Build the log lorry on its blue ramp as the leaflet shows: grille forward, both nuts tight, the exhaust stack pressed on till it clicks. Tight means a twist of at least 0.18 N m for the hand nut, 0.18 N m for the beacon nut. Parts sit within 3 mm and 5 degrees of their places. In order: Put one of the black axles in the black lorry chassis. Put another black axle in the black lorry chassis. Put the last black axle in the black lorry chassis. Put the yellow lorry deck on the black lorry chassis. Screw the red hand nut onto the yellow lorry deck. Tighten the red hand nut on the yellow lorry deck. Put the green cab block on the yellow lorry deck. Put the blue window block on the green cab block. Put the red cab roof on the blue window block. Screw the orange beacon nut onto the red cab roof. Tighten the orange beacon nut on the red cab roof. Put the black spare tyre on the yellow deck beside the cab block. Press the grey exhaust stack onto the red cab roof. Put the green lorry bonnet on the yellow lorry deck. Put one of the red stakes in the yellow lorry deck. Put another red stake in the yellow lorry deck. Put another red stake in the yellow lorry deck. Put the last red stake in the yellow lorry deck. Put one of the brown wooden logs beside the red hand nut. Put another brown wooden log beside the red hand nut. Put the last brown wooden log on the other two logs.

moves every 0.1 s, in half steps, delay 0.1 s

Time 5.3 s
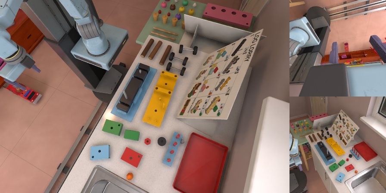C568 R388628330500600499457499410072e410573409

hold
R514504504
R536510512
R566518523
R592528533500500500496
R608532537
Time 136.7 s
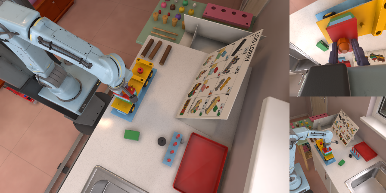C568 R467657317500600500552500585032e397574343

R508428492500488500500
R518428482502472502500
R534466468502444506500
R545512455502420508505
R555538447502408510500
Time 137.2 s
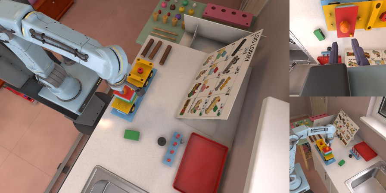C568 R472643312498600500523500597032e397574342

R553540445500404508500
R553540445498404508500
R555540445496404508504
R557540445496404506500
R557538443494404506500
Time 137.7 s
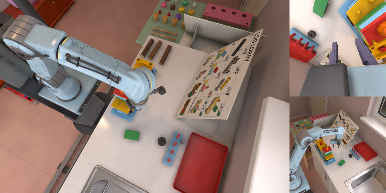C568 R488654297491599493437500578041e416584330

R557538443492406504500
R559540445492404502507e533540454
R557538447492404500500
R557538445492406498500
R559546449490408496500
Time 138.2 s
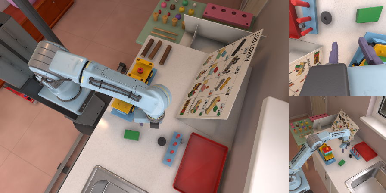C568 R504665282500598481400500498048e428595318

R555558451492412496500
R540566465494438496500
R522570482496466496500
R508552496498486498500
R502532500
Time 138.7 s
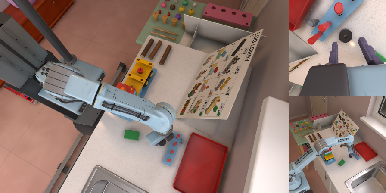C568 R514682273514597480418500443048e433606307

R500514500
hold
R498500500500500500500
hold
hold
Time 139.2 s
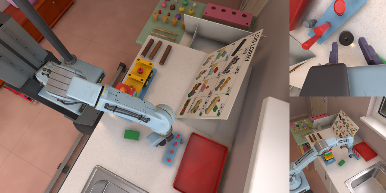C568 R514684272514597480418500443048e434607306

hold
R500518500
R500536500e504514488
R498536498
R496522498
R498510500
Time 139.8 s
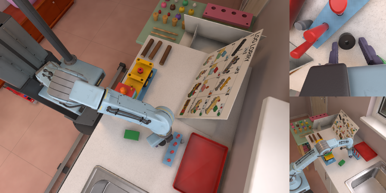C568 R514690272514597480418500443048e435609304

hold
hold
R500498500500500500460
R500500500500500500460
R500500500500500500460
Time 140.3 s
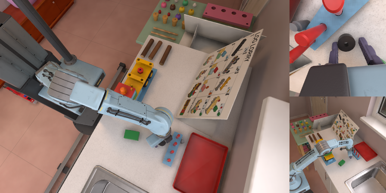C568 R514691272514597480418500443046e435610304

R500500500500500500461
hold
hold
hold
hold
R500474502
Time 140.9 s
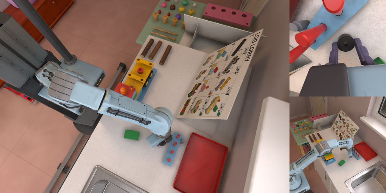C568 R514691272514597480418500443038e435610304

R496446508500502500500
R484420528500506500500
R471410554500512500500
R459414579500518500500
R451430593500522502500
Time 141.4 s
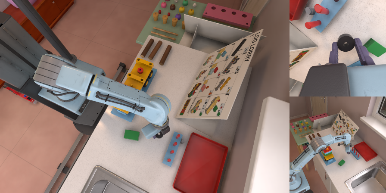C568 R509673281513597478414500449038e429600310

R447438599500524502500
R445436603500526502500e447444565
R445438601500526502500
R447440601502526502500
R445440605502524502500
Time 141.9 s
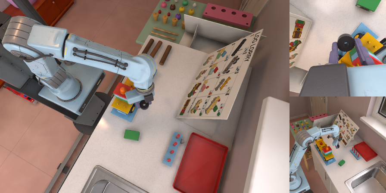C568 R495656307508597476405500470038e415583329

R445452603500524502500
R447494597500524500500
R455542585500522500500
R473572554500514502500
R488580524
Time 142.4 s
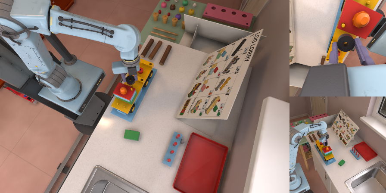C568 R481654333503597475400500491038e404576343

R496560504
R498532502
R498512502
hold
hold
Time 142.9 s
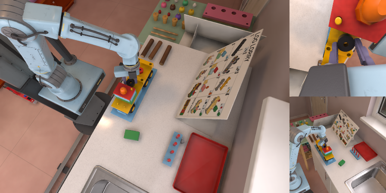C568 R481665334502597475400500492038e408578342

R500500500
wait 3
R502510498500502498500
R502520498
R500526498
R498524500
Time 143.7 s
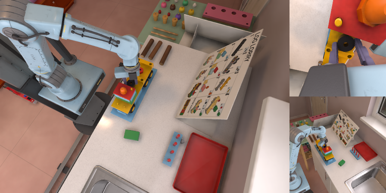C568 R481668334502597475400500492038e409578342

R500522500
R500520500
R500512500
R500504500
hold
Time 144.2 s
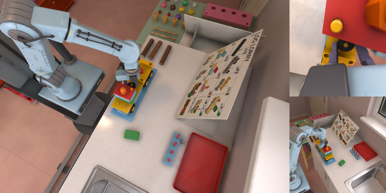C568 R481673334502597475400501492038e411579341

hold
hold
R502502500
R502502500500500500510
R502502500500500500506
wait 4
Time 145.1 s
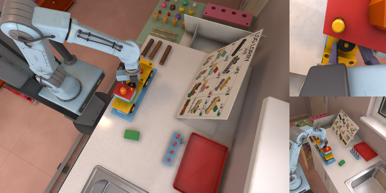C568 R481673334502597475400500492044e412579341

hold
R500474504
R502444506
R502412504
R508394494500498500500
R530412464500492500500
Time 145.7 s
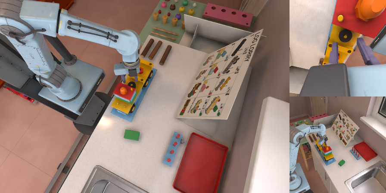C568 R481658335503597475400501492044e406577343

R555448433502484500494e526514466
R573494413502480502500
R577524403500478500491
R581538403500478500500
R581540399498478498497
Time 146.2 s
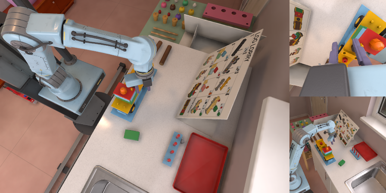C568 R498652315506597477403500476034e414581335

R581542401498478498500
R581542401500476498497
R581542401500478500500
R579540401500478500496e569592439
R569536415500480498500e561588449
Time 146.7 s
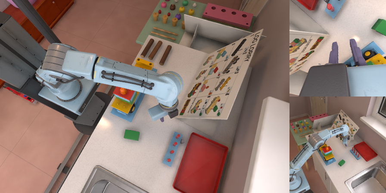C568 R520662288510597478410500456026e434599319

R557530427498484498500e554584463
R551528437498486498500
R543546449500488498500
R530564462500492500500
R516554482498496500500
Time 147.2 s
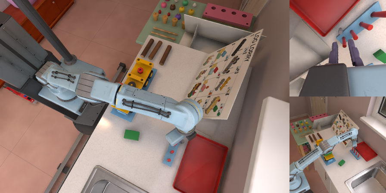C568 R534672271514597480417500444024e449623309

R508534494
R500512500
R500506500
hold
hold
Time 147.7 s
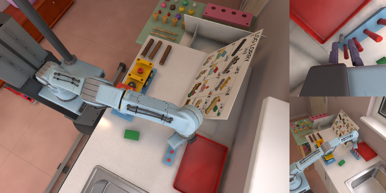C568 R535679270514597479418500443024e451628308

hold
R500520502
R500538502
R498538500
R496526498
R496514498
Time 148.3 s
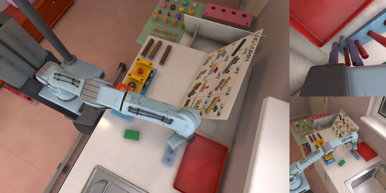C568 R535685270514597479418500443024e451629307

hold
hold
R500500500500500500476
R500500500
hold
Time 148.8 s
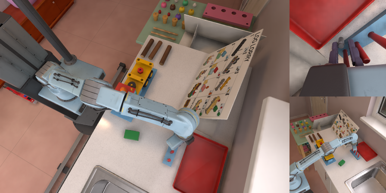C568 R534687270514597479418500443024e451629306

hold
hold
hold
hold
hold
R500474500
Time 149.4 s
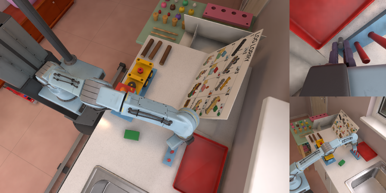C568 R534687270514597479418500443014e451629306

R500444500
R496412504
R488392510
R470386528
R453400549
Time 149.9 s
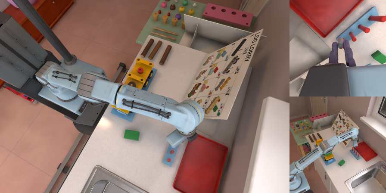C568 R533666271514597479418500443014e450624310

R441432559e428398519
R439460561
R435474563
R425478575
R419482579
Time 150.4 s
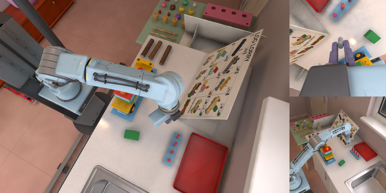C568 R516651288514597479418500443014e431598316

R415484583
R409484589
R407482591
R411484589
R423486577
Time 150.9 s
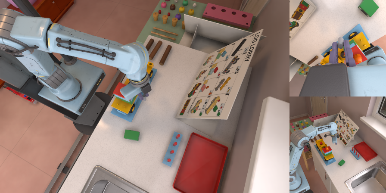C568 R491647311515597479418500443014e408579331

R437490561
R464498536
R486506516
R498508504
hold
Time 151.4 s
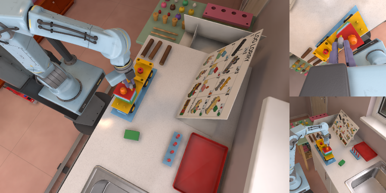C568 R480646323514597480418500443014e395573341

hold
hold
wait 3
R500508500
R500518498
R500520498
